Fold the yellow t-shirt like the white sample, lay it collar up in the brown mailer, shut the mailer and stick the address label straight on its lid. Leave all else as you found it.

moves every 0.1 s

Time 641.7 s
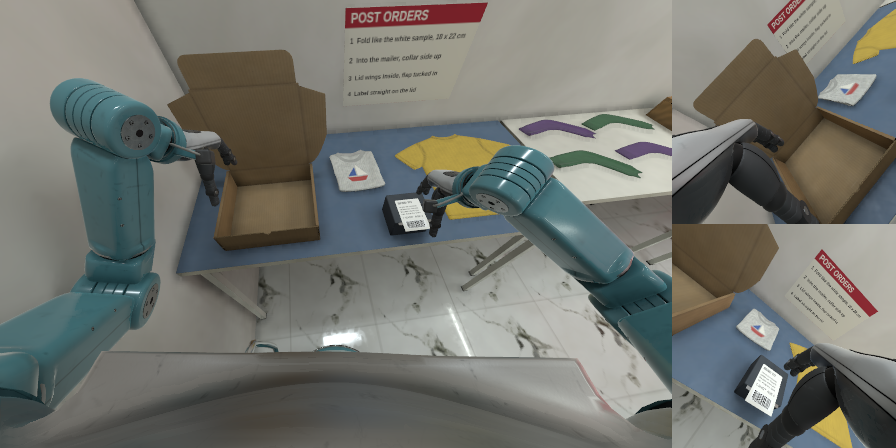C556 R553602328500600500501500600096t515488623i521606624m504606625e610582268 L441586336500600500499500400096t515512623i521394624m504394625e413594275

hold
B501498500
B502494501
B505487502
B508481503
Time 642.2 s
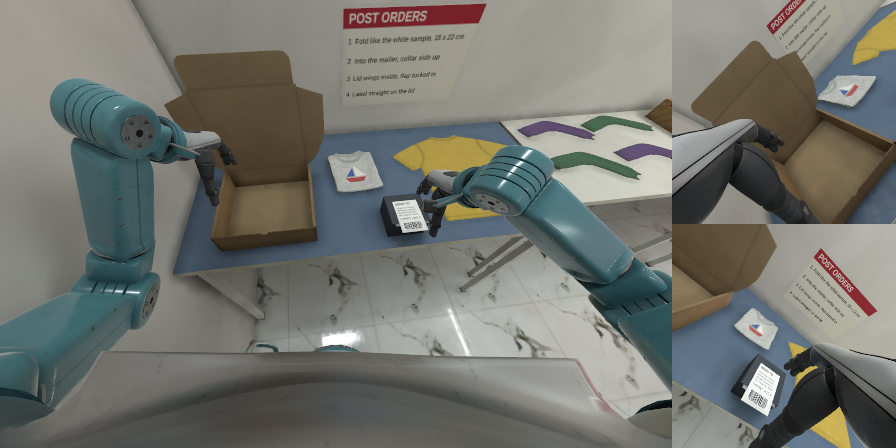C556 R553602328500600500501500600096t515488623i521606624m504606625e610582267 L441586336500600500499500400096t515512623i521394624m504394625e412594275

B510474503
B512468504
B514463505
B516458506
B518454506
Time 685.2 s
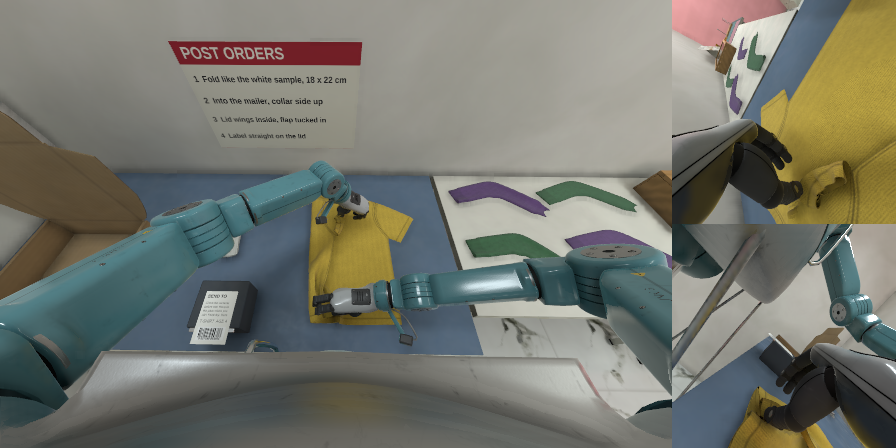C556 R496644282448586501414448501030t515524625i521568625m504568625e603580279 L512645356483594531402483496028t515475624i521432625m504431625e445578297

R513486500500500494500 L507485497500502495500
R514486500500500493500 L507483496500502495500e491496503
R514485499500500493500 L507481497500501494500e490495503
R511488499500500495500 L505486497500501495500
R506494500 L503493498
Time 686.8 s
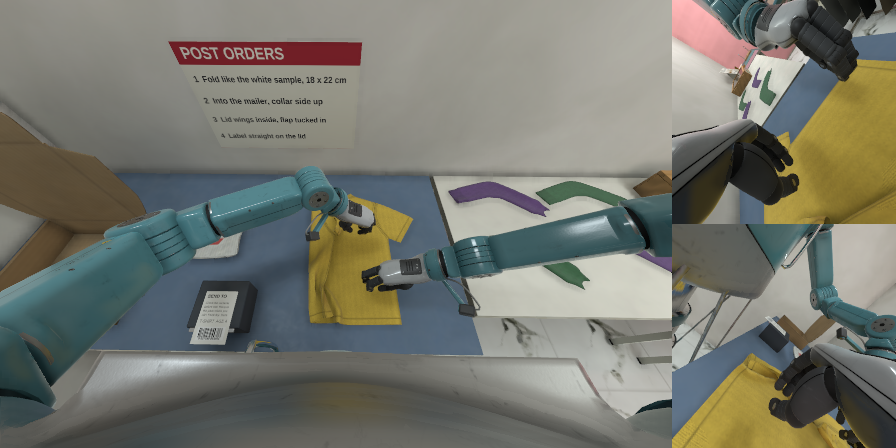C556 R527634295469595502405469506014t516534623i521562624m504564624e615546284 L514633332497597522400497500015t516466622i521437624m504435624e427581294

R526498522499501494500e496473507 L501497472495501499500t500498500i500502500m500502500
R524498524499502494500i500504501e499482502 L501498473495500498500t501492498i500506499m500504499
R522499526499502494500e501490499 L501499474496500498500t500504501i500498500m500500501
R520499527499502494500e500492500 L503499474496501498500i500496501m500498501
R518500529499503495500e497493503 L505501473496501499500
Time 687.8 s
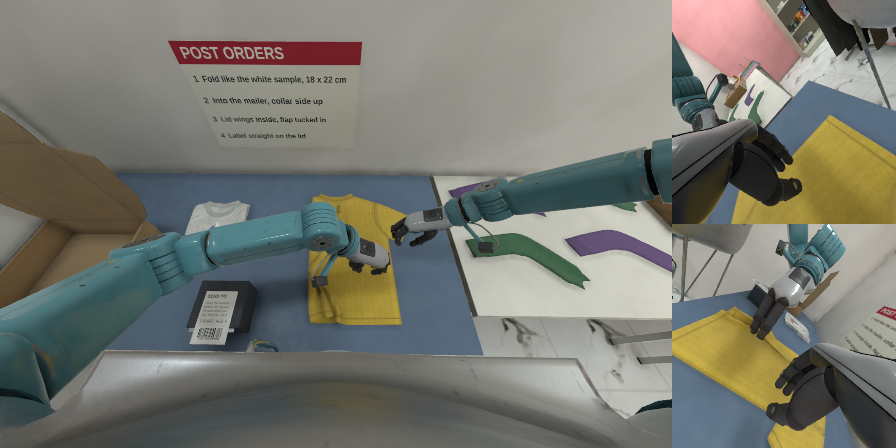C556 R549633327487599501402487515022t515528624i521565625m504566625e609535290 L521633303500600509400500501022t515472624i521435625m504434625e427588287

R515506541499504495500e489514509 L521506472496500500500
R514506540500504495500e487514510 L521507473497500500500
R512506538500504495500e486516510 L520508476497500500500
R510506535500503496500e485517509 L519508478497500500500
R508508530499503496500e483517509 L517509481497500500500
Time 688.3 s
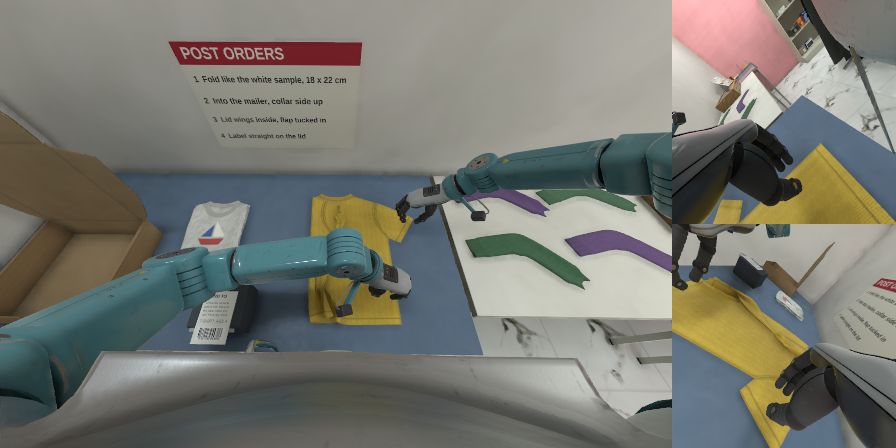C556 R556637347495600500403496522022t515528624i521565625m504566625e602543295 L532637289500600503400500501022t515472624i521435625m504434625e437594284

R507509525499504495500e484516508 L514510484497500500500
R505512520e486519505 L511512487
R504515516e486524503 L509515489
R503519513e484527502 L507519491
R502520510e482525502 L506519494
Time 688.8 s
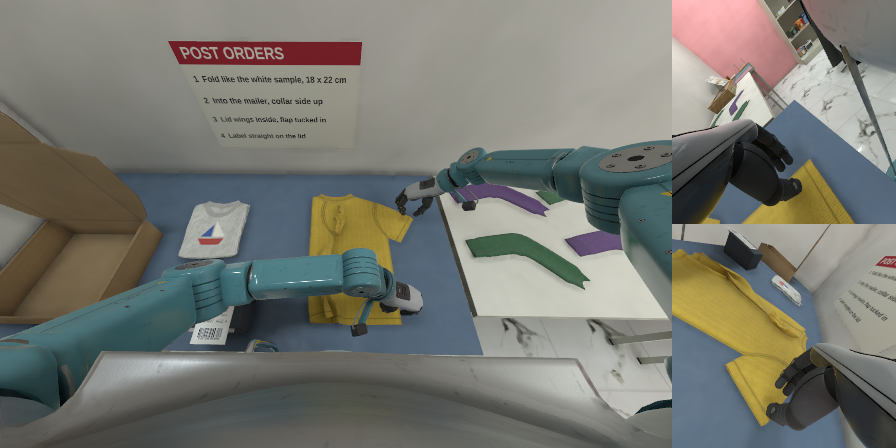C556 R559644357500600499403500525022t515528624i521565625m504566625e594554298 L537644282500600500400500501022t515472624i521435625m504434625e442597280

R501514505e488516501 L503513496
Re496505500
L500501500
hold
hold
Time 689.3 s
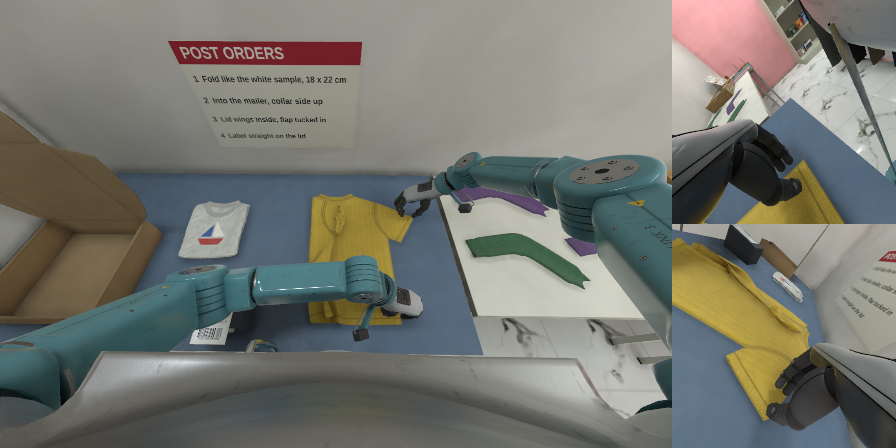C556 R560647358500600499403500525022t515528624i521565625m504566625e591559298 L538647281500600500400500501022t515472624i521435625m504434625e443598278

R499502500 L499502499
R499506500 L499506498
R499509500 L498509498
R499511500 L497510498
R499508501 L498509498
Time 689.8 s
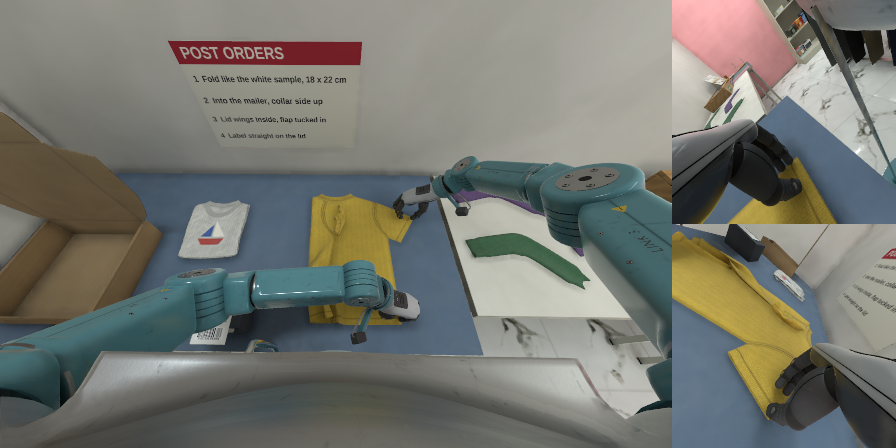C556 R559651358500600499403500525022t515528624i521565625m504566625e588562298 L537651280500600500400500501022t515472624i521435625m504434625e442599277

L499507499
R500501500 L500504500
R500502500 L499504500
R500504500
R500504500 Li500499500
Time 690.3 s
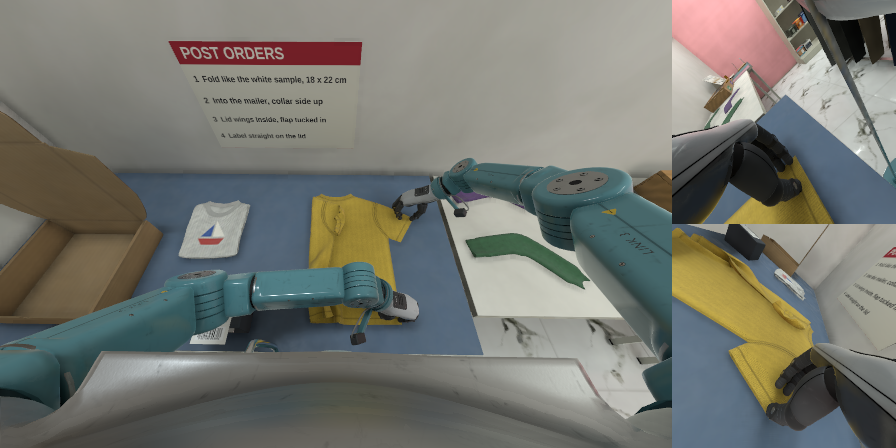C556 R559652359500600499403500525022t515528624i521565625m504565625e587564298 L538652281500600500400500501022t515472624i521435625m504435625e442599277

R500504500 L499503500
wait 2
Li500499501
Ri500500501
hold
Ri500501501
Rt500503500i500497500m500498500 Lt500498500i500503500m500503500
Rt500505500i500494500m500495500 Lt500495500i500505500m500505500
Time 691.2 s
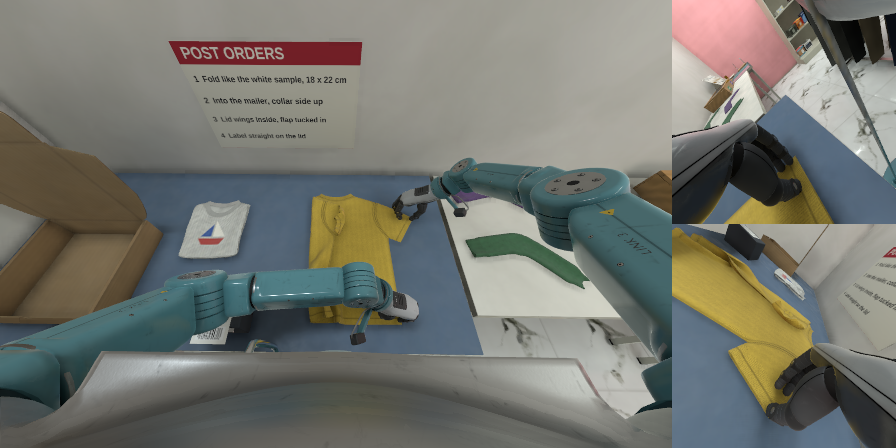C556 R559652359500600499403500525021t515529624i521564626m504564625e586564299 L538652281500600500400500501020t515471624i521436626m504436625e442599277

R499503499 L498503500i500506500m500505500
Rt500504500i500493499m500495500 L497503501i500506500m500505500
R499504499t500504500i500493499m500495500 L497503501t500496500i500506500m500505500
R499503500t500504500i500494500m500495500 L497504501t500496500i500506500m500505500
R498503500t500505500i500495500m500495500 L497503501t500496500i500507500m500505500
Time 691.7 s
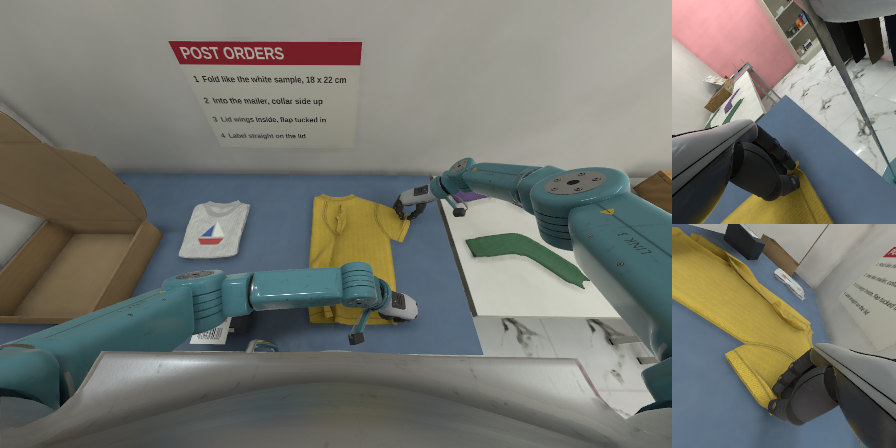C556 R558652359500600499403500525007t515534624i521555626m504557625e586564299 L537652281500600500400500501006t515466624i521445626m504444625e441599277

R498504500t500505500i500495500m500495500 L497503501t500495500i500507499m500505500
R498504499t500505500i500494499m500495500 L497504500t500495500i500508498m500505500
Rt500506500i500494499m500495500 Lt500495500m500506500
R499504499t500501500m500495500 L498503501t500499500m500506500
Rt500501499m500495500 Lt501492498i499506498m500503499
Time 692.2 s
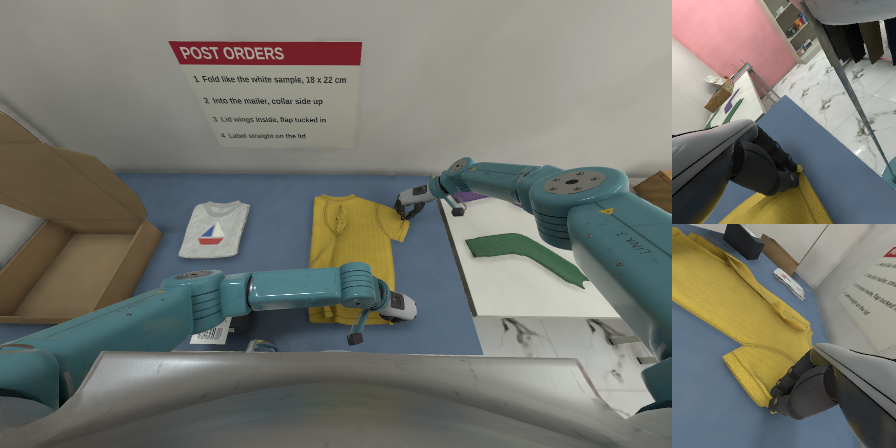C556 R557652359500600499403500525000t515536625i521549625m504550626e586564299 L536652281500600500400500501000t514464625i522449626m504450626e441599277

R500503499t502517494i499490496m500495497 Lt503477492i498515494m501507496
Rt503531488i498483492m501492495 Lt505465483i497523488m501510493
Rt505540480i497477487m501490493 L499504501t506461480i496526486m501512492
Lm501513493
hold
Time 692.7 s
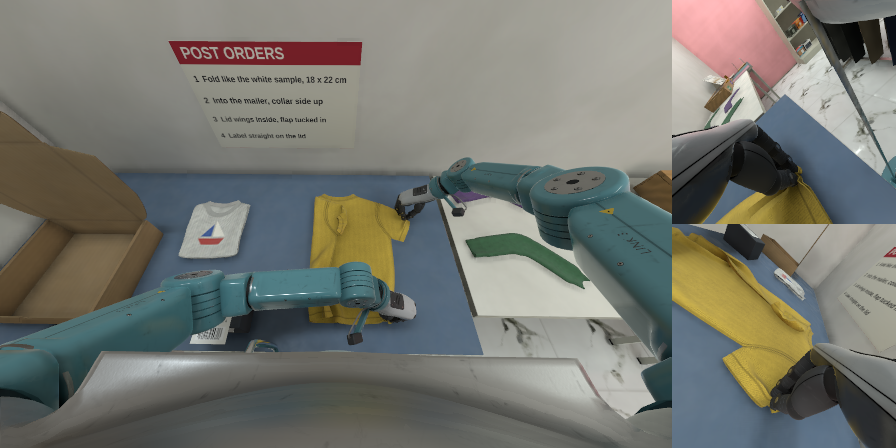C556 R558652359500600499403500525000t515538625i521548625m507549625e586564299 L536652281500600500400500501000t514462625i522453625m505449626e441599277

hold
Lt506462480
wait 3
R499497499501499499500 L499501500499500499500
R498492499503499499500 L498498500499500497500
R498487500504499499500 L498496500500501496500m499514492
R497486499503499499500i497477487 L498495500500501496500
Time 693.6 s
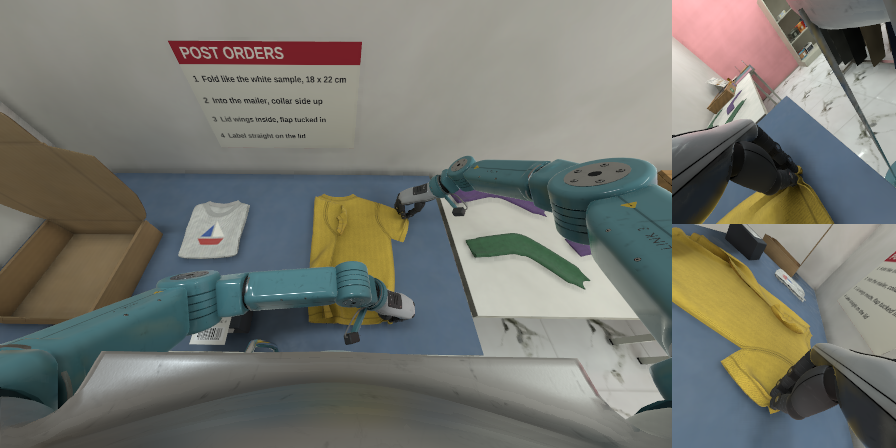C556 R557649359501600503403500524000t515539625i521548625m507550625e590559298 L536651280503600500400503502000t514462625i522453625m506449626e438600276

R495486499503499500500 L498494500500500496500
R494487499503498500500 L498494500500500496500
R492486499504498498500 L497495500499500495500
R488486498504498497500 L495495500499500494500
R483485498504498497500 L494494500500500494500
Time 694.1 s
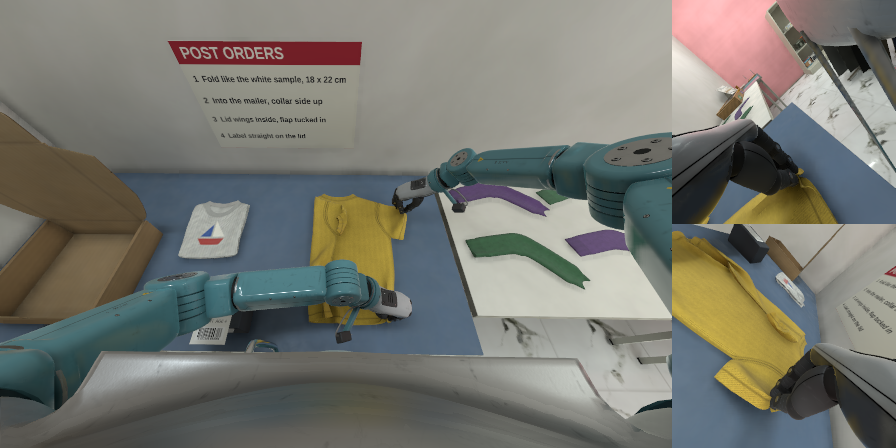C556 R553641358504599509402501521000t515539624i521548625m507550625e595550299 L534648281512599499401512502000t514462625i522453625m506449626e433600276

R479485499504498497500e498483503 L493494500500500494500
R476486499504498497500e494484505 L492495500500500494500
R474488500504498497500 L491496501500500494500
R473491499504498497500 L491496501500500494500
R474494499504498497500 L491498501500500494500
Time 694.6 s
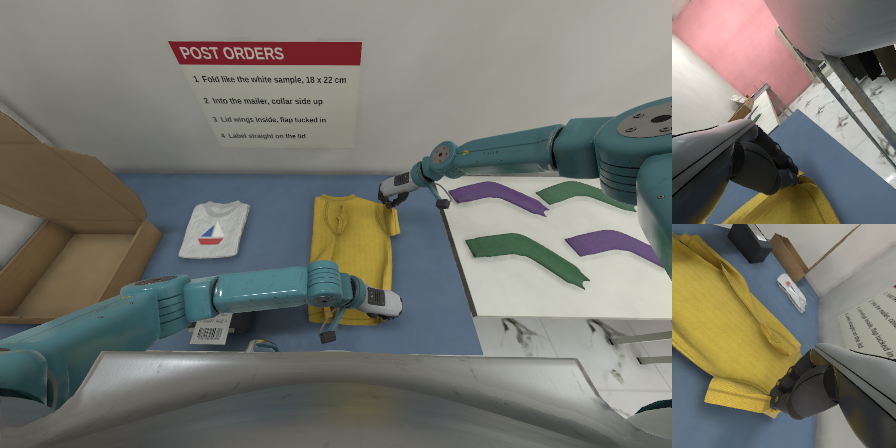C556 R541635358509598517402505518000t515539624i521548625m507550625e591541302 L531645281523597499403523502000t514461625i522454624m505449626e425599274

R474498499504498496500 L491500500500500494500
R474501499505498496500 L491501500499500493500
R474503500505498496500 L490502500499500492500
R474504500504498496500 L489502501500500492500
R474506499504499496500 L489502500500500492500
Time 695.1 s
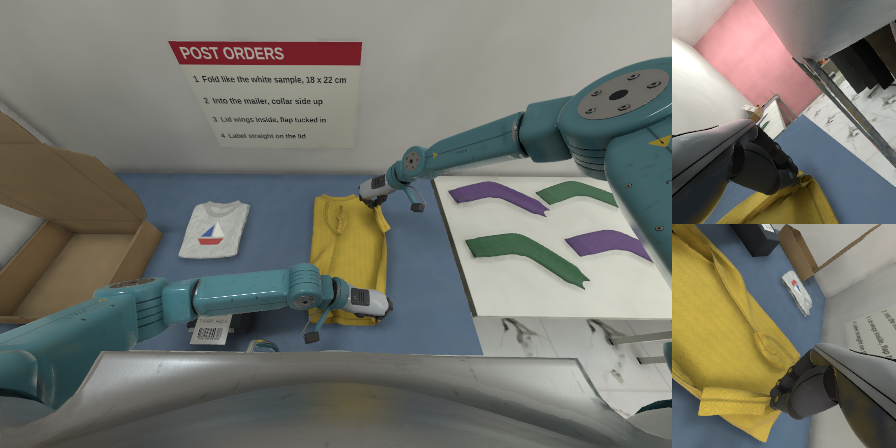C556 R527635358515596525402511515000t515539624i521548625m507550625e577536306 L526645281535594499406535502000t514461625i522454624m505449626e417598272

R474506499505499496500 L490502500500500492500
R476506500504499496500 L491503500500501492500
R478507500504499496500 L491503501500500493500
R481508499504499497500 L492503501499500494500
R482507499503500497500 L493502500499500495500
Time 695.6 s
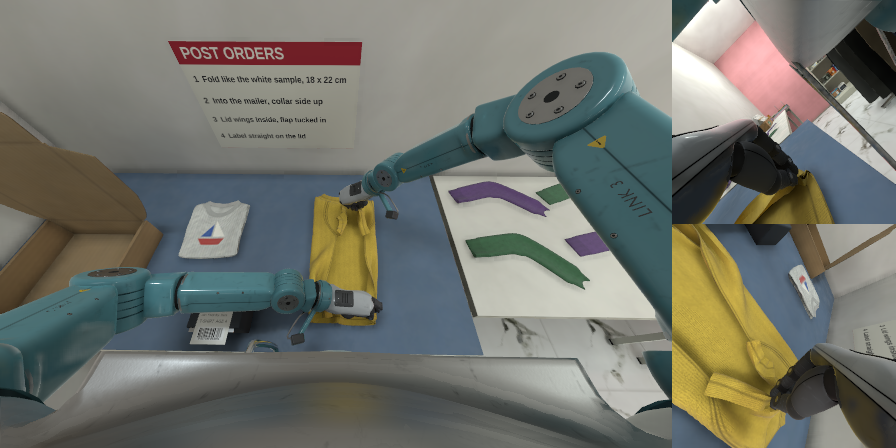C556 R515638358520592533402517514000t515539624i521547625m507550625e563536308 L522646281548588498412548502000t514461625i522454624m505449626e411592276

R483507500503500497500 L495501499500500496500
R482509499503500498500e490513500 L493503500500500497500e508470534
R483509497503500498500e512529498 L493504502500500497500e511470534
R488507501503500498500e521537497 L493504503500500497500e509479522
R492507503503501498500e513533495 L495503499499501497500e505490510
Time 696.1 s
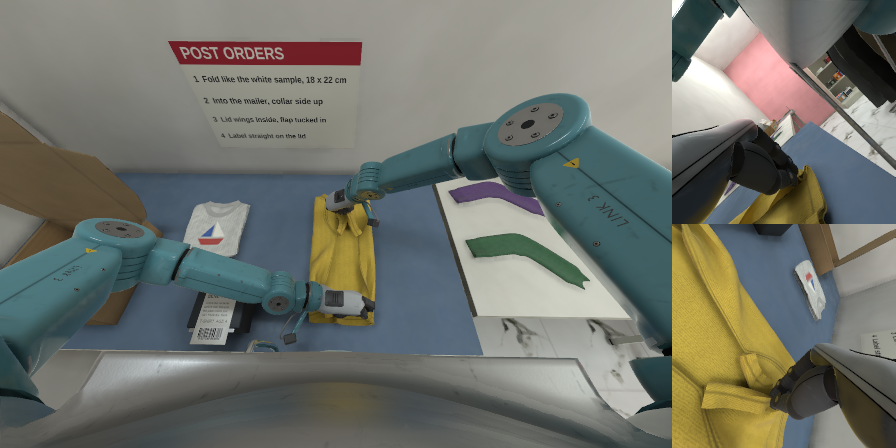C556 R507642358524590537403520515000t515539624i521547625m507550625e563547307 L518648281553585499415553501000t514461625i522454624m505449626e413580289

R490508501503500498500e502526495 L494502499500500497500e504493506
R488510500503500498500e496523495 L494503500500500496500e503496505
R490511500503500497500e494522495 L496504500500500496500e503498503
R493508500503500498500e496516496 L498503501
L499501500500500499500
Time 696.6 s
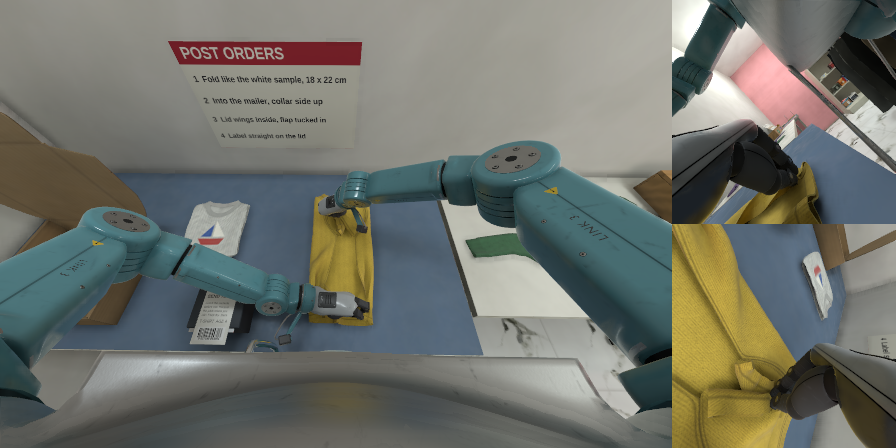C556 R502647358528587541404523517000t515539624i521547625m507550625e562559305 L516649282558581499419558502000t514461625i522454624m505449626e415578292

hold
hold
R500501500
hold
hold
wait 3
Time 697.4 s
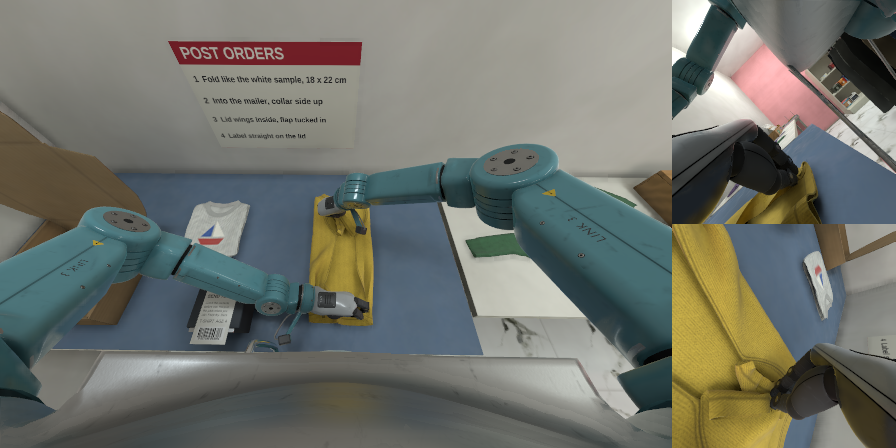C556 R502647358528587541404523517000t515539624i521547625m507550625e562559304 L516649282558581499419558501000t514461625i522454624m505449626e415578292

R497500500 L499500500
R494500500e497505498
R493500500e496507498 L499500500
R493500500e496507498 L499500500
R493500500e496506498 L499500500
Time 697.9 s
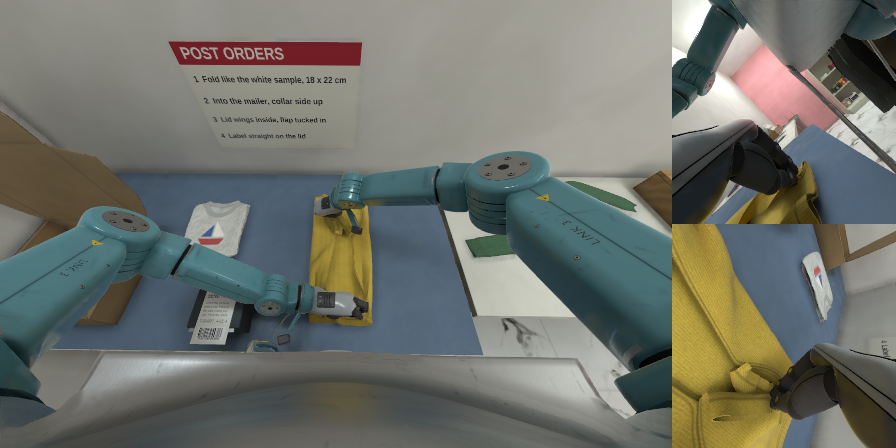C556 R499647358528587541404523517000t515539624i521547625m507550625e561561304 L515649282558581499419558501000t514461625i522454624m505449626e415578292

R493500500e496506498 L498500500
L499500500
hold
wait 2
Lt506463481
R498500501t504532484i497482490m498491494 Lt505468485i497517491m499511494
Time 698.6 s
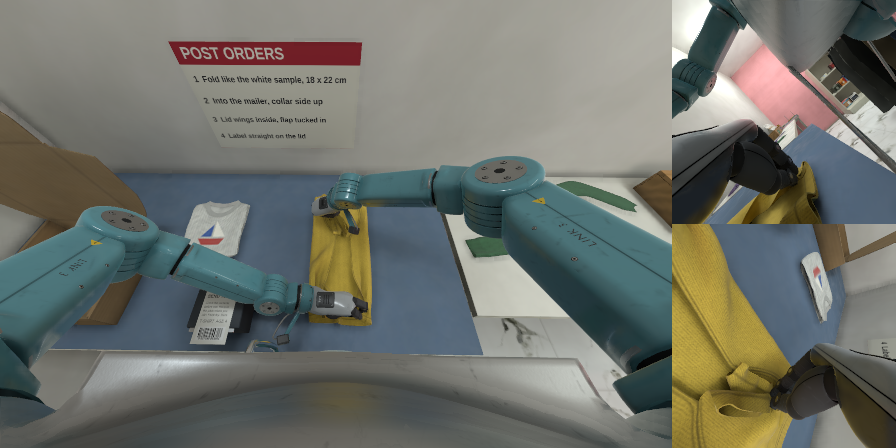C556 R498647358528587541404523517000t515539624i521547625m507550625e560563303 L515649282558581499419558501000t514461625i522454624m505449626e414577292

R497499501t502514494i499499499m498501498e499504498 L500499500t503486494i499502498m499500497
R497499500t501494499i499510500m499513500e500506498 L499497500t502507499i501486501m500488499
R498499500t501487500i500517501m499513500e501506498 L499495500t502514501i500480502m501487500
R498499500t501484501i500520500m499515500e500505498 L499494500t502516501i499480501m501486501
R498498500t500489501i500512500m499508500e500504498 L498494500t500510501i499489501m500493501
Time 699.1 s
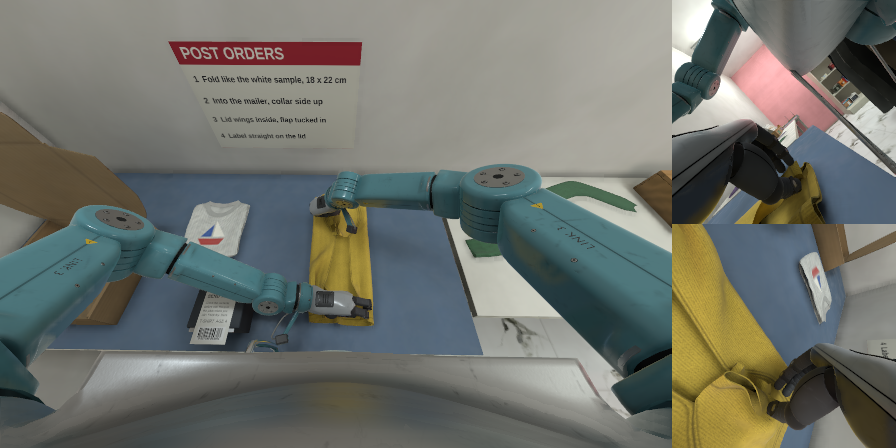C556 R496647358528587541404523517023t515528624i521566625m504565625e560565302 L515647281558581499419558502023t515472625i521435626m504435625e413577292

R499497500t500497501i500504500m500503501e501503499 L498493500t500503500
R499497499i500499500e503504499 L499493500
R500496499499500501500t500501500i500498500m500499500e506504499 L499492502500500503500t500499500i500501500
R500493499499500503500e508503499 L498490502500500506500
R500491498499500504500e510501499 L497489501500500507500
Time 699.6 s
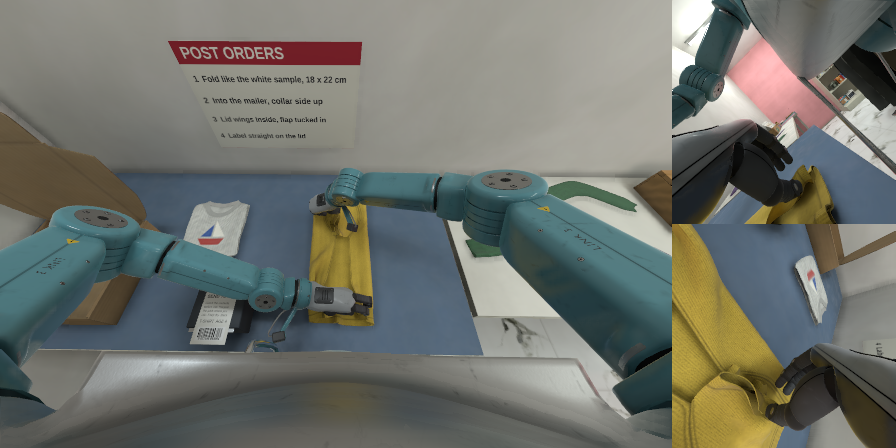C556 R496644358526588540404521516024t515527624i521566625m504566625e562567302 L514643282554584499416554501025t515473625i521434626m504433625e409575291

R500490496499501503500e510500499 L500486497500501505500e478520470
R500489496499501503500e510501499 L498487499500501505500e477532456
R499486496499500504500e512502499 L492487504501500508500e482526461
R500483495499500504500e514504498 L491484506501499509500
R500480494499501504500e514505497 L492481507501499509500
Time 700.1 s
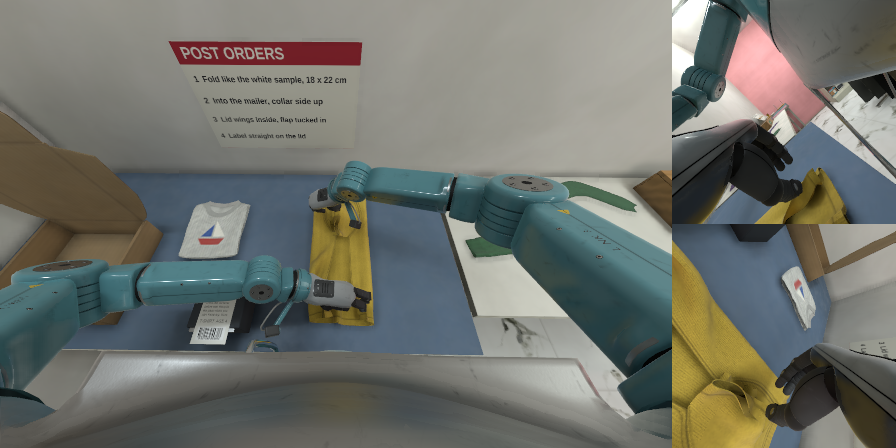C556 R495636355520590539403515517024t515527624i521566625m504566625e568568301 L511635283542591499409542502024t515473625i521434626m504433625e400585275

R500481495499501503500e512504497 L494482505500499507500
R500489497e506502498 L496489503
L499497501500500501500
L500500500
hold
hold
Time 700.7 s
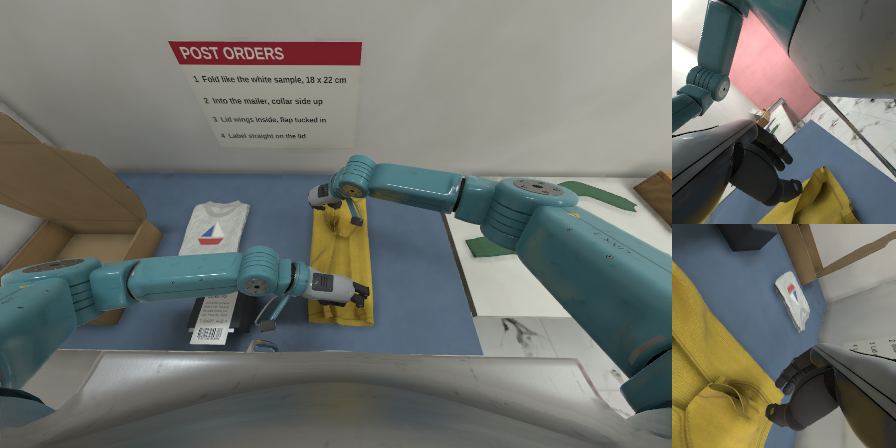C556 R495633354519591538402513517024t515527624i521566625m504566625e571569300 L509631284538593500407538502024t515473625i521434626m504433625e399585275

hold
hold
R498500499500499501500
R496499497499498503500
R493499494497497505500
R489498492497496507500
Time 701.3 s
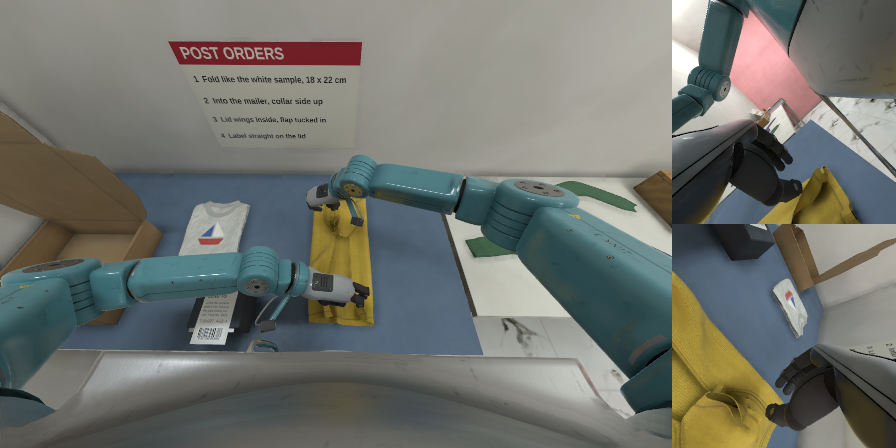C556 R493632352513592536401508514024t515527624i521566625m504566625e572569300 L509631284538593500407538502024t515473625i521434626m504433625e399585275

R485496491496495510500
R483493490495494513500
R481489490496494515500e504502498
R479485490496495518500e505502498
R478480493497496521500e505504497
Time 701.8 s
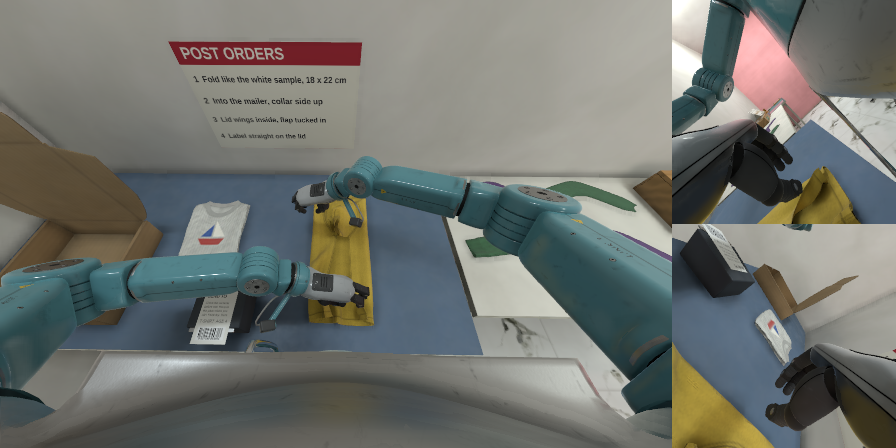C556 R482627347484594529402482505024t515527624i521566625m504566625e573571299 L509632284538593500407538502024t515473625i521434626m504433625e399585275

R479476497498499523500e506506496
R481471502499501524500e506506496
R486468508500504525500e506507495
R492466515501509525500e507507494
R499467522501513523500e507507494
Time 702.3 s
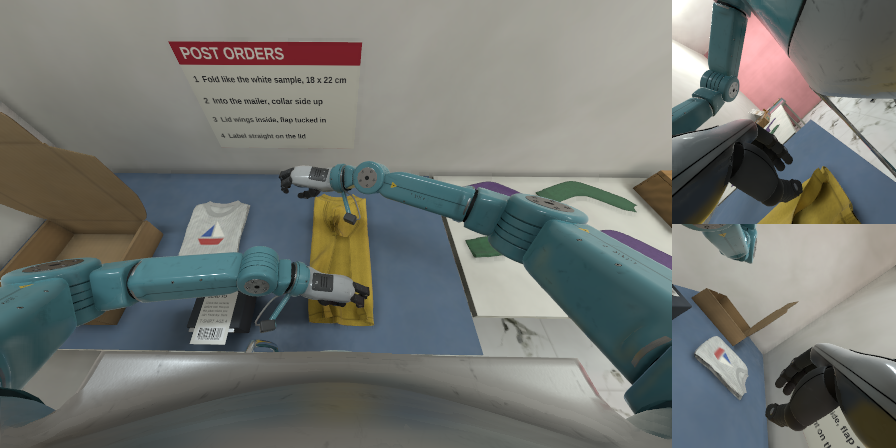C556 R473610351448579532419442512024t515527624i521566625m504566625e576574297 L509632284538593500407538502024t515473625i521434626m504433625e399585275

R507469528501517521500e507507494
R516475534500521518500e507508493
R524482537498523515500e507508493
R531491537496525512500e507508493
R540503537493528507500e508508493
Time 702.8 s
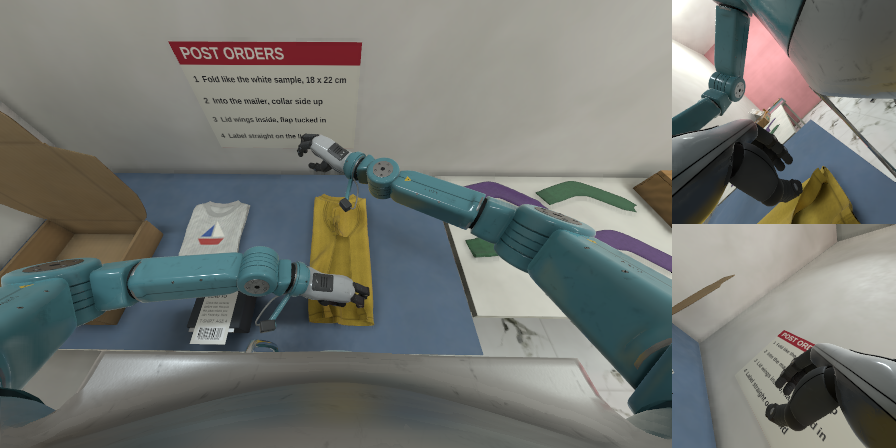C556 R485600370446565553449425541024t515527624i521566625m504566625e580577294 L509632284538593500407538502024t515473625i521434626m504433625e399585275

R544512532490527502500e508507493
R543521523487524499500e507506493
R543526517485522497500e506505494
R542529511482520495500e506504495
R539528504480518493500e505503496
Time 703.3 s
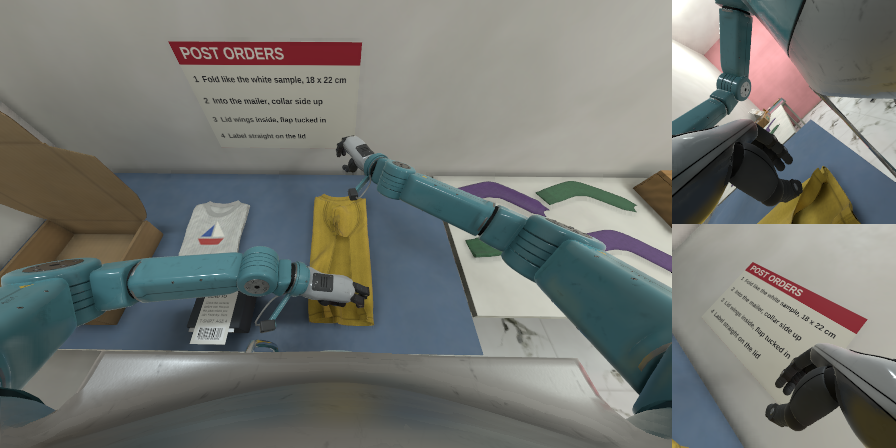C556 R508613380471582550470443576024t515527624i521566625m504566625e584580290 L509632284538593500407538502024t515473625i521434626m504433625e399585275

R534526497479515493500e504501498
R529525491479512493500e503500498
R524524486479508494500e503500499
R519521482479505495500e502500499
R514517481481502495500e502499500
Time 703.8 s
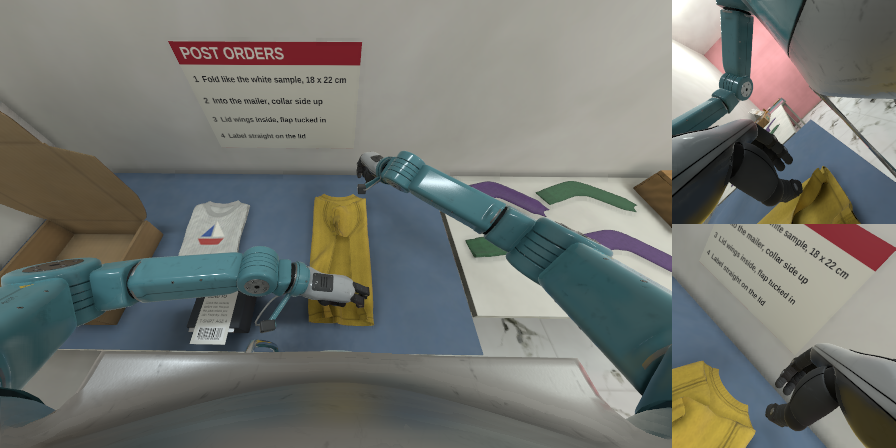C556 R522626373487597519479479596024t515527624i521566625m504566625e586581289 L509632284538593500407538502024t515473625i521434626m504433625e399585275

R509513481484500496500e501499500
R507510483486499497500e501500500
R505507485489499498500
R503505489492499499500
R501502494
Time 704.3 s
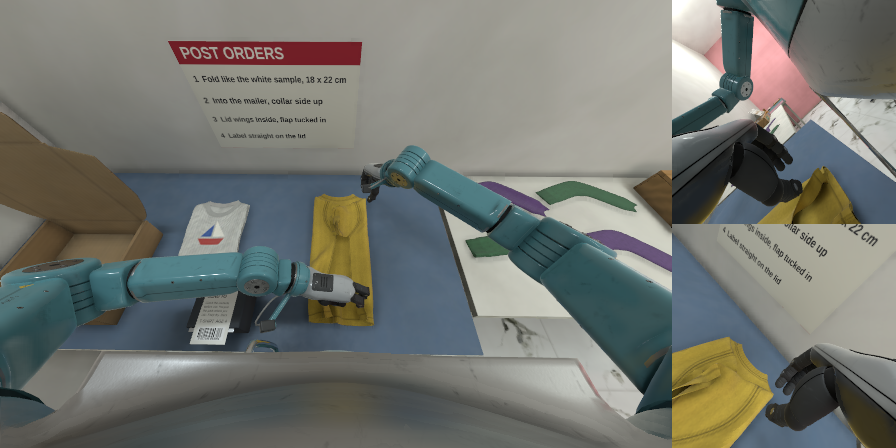C556 R525630364491600499477499597024t515527624i521566625m504566625e587580289 L509631284538593500407538502024t515473625i521434626m504433625e399585275

hold
R500500500499500500500
hold
hold
R500500501t500499500i500502500m500502500 L490498517499494502500t500501500i500498500m500499500
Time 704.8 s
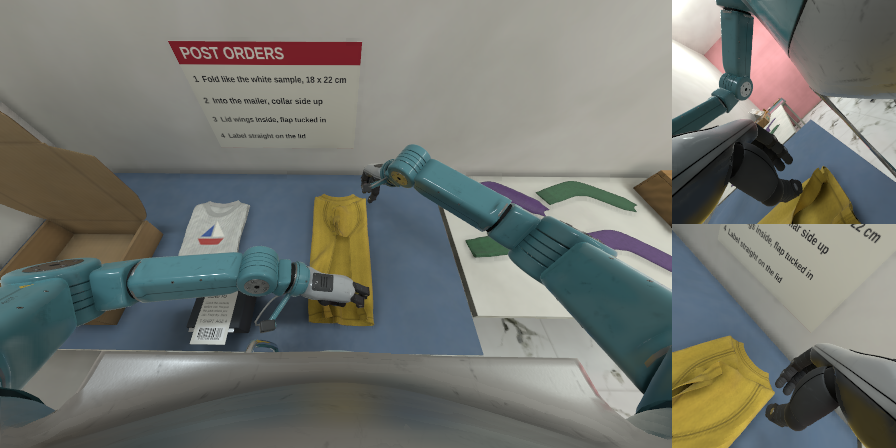C556 R525630364491600498477500597025t515527624i521566625m504566625e587580289 L509631285537593500407537501024t515473625i521434626m504433625e399585275

R500500502501500499500 L479497534498489504500
R499501504m500501500 L475496542498487505500
R499502504 L476497541498487505500
R499502503500499499500 L477497540498486505500
R499502502 L478497539498486505500
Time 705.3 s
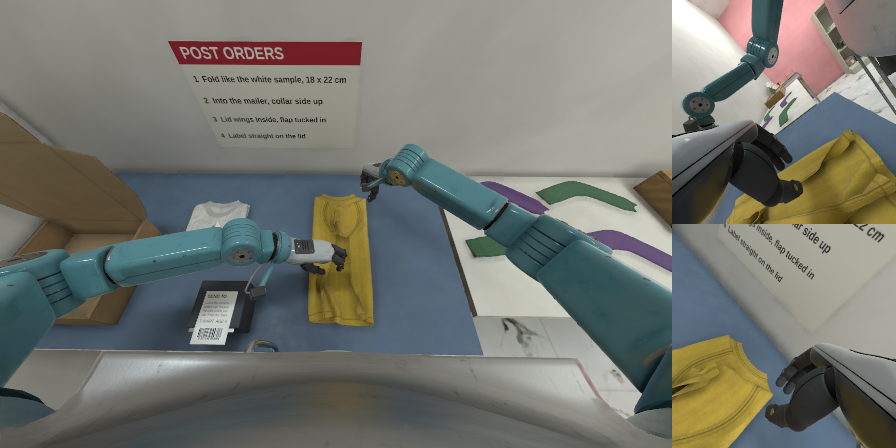C556 R525631366493600498477500597027t515526624i521568625m504568625e585580290 L496630306529596504407529477027t515474625i521432626m504432626e393579275

R499502503500500499500 L479498538499487505500
R500502503500500499500 L481498538499487505500
R500502503 L483499537498486505500
R499502503501500499500 L485499535498486505500
R499503504501500499500 L487499534499487505500
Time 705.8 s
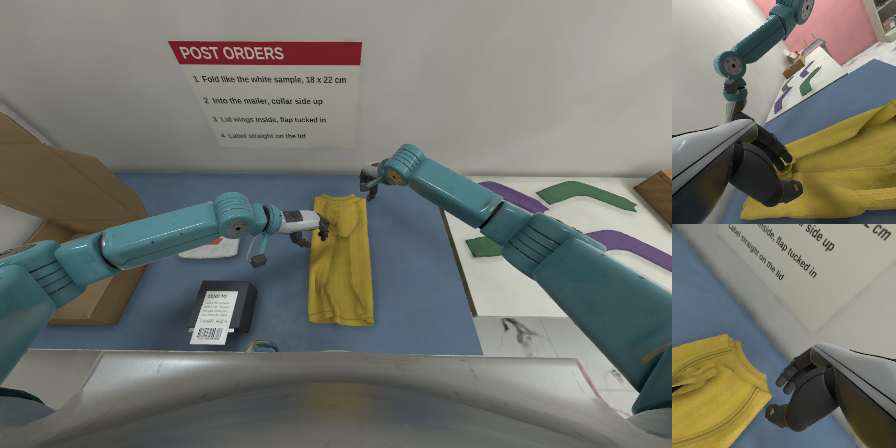C556 R525632367495600499476500597027t515526624i521568625m504568625e584579291 L486629325519598506413520454027t515474625i521432626m504432626e393577277

R499503504 L489499533499487505500
R499503503500499499500 L492499532498487505500
R499503503 L495500531498487505500
R499503503500500499500 L498500530499486505500
R499503503 L500500529499486505500
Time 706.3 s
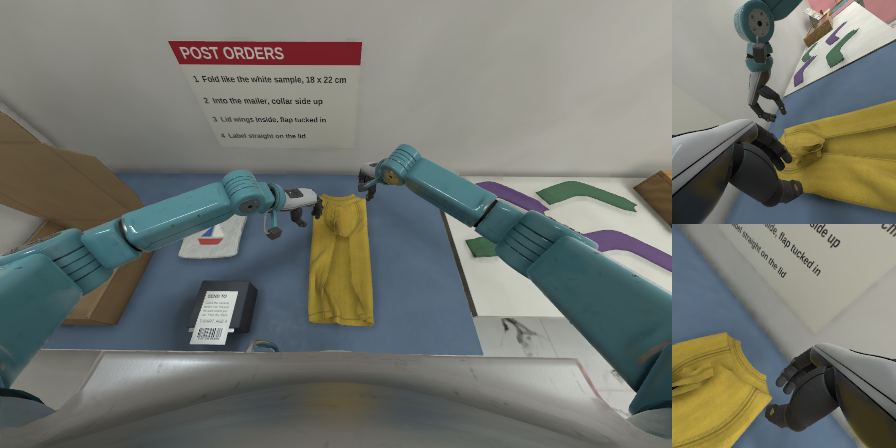C556 R524634369496600499476500597027t515526624i521568625m504568625e581579292 L483629342508599506426510434027t515474625i521432626m504432626e400578282

R499503503501500499500 L502500528498487503500
R499503504 L504501528498488502500
R498503504500500499500 L505504529499488502500
R499504504500500499500 L505505530499488501500
R499504504 L504507530499488501500e524499513
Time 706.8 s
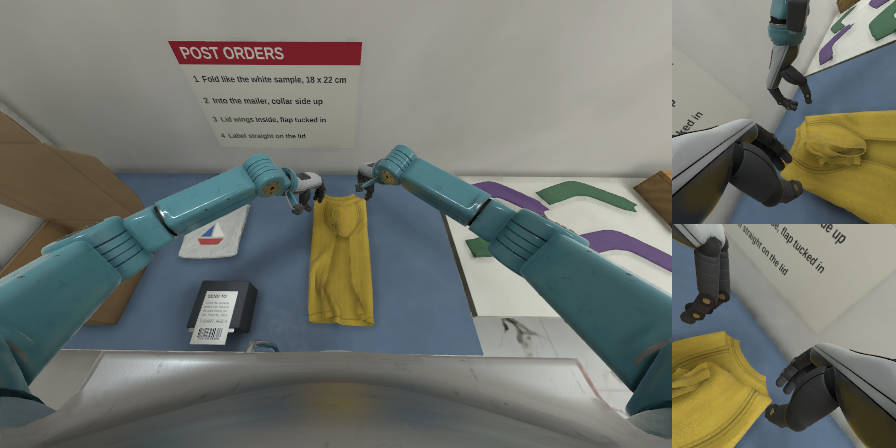C556 R524635371498600500476500597027t515526624i521568625m504568625e579579292 L484631357504600504442505419027t515474625i521432626m504432626e411579289

R499505504500500499500 L504508529499488501500
R498505504 L505509528499488501500
R498506504501500499500 L504511525499488501500
R498506503 L504511522499489501500
R499507502500500499500 L503511519499489501500
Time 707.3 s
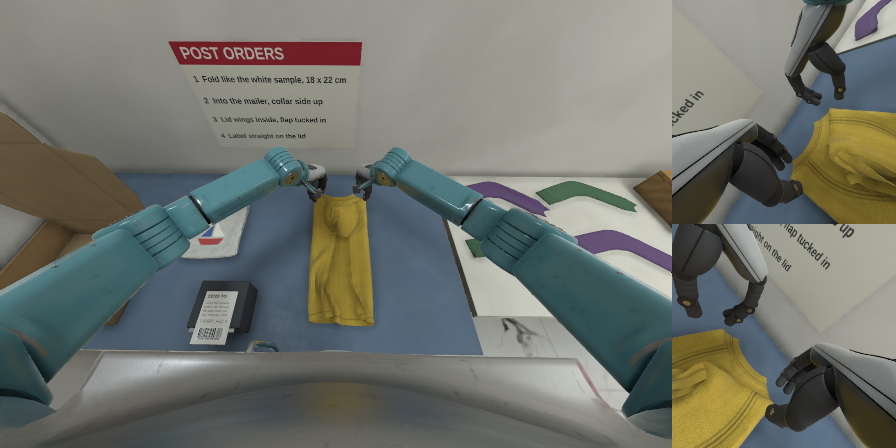C556 R523638373499600500476499597027t515526624i521568625m504568625e575580293 L486636370502600501461502408027t515474625i521432626m504432626e425579294

R500507502 L502511515499488501500
R499507502 L502512510499489502500
R499509501 L501513506499493501500
R500511501 L501513503
R501513501 L500515502
